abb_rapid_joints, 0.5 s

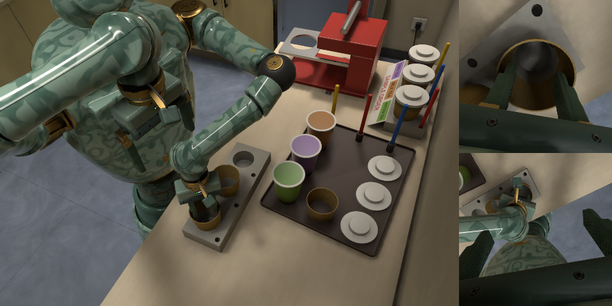R joints 138 32 -94 99 -97 127 -155, 391 -127 470, 0 0 -100, 0 -100 0, 110. L joints 93 2 -107 106 -129 86 48, 344 -60 99, 7 -6 -100, -56 -83 0, 44. Torso joints 339. Base. Camera 794 -328 936, -49 42 -77, 74 66 -11
T_ROB_R: MoveAbsJ [138.5,31.6,-94.5,99.0,-96.7,126.8,-155.1], vmax, fine, tool0;
T_ROB_R: g_MoveTo 110.0;
T_ROB_L: MoveAbsJ [92.8,2.1,-107.3,105.9,-129.2,86.2,47.6], vmax, fine, tool0;
T_ROB_L: g_MoveTo 44.4;
Set_torso [338.9];
Set_base [0.0,0.0,0.0];

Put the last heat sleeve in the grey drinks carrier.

T_ROB_R: MoveAbsJ [138.5,31.5,-94.5,98.9,-96.7,126.7,-155.0], vmax, fine, tool0;
T_ROB_L: MoveAbsJ [96.9,6.0,-105.0,109.3,-126.0,86.0,41.4], vmax, fine, tool0;
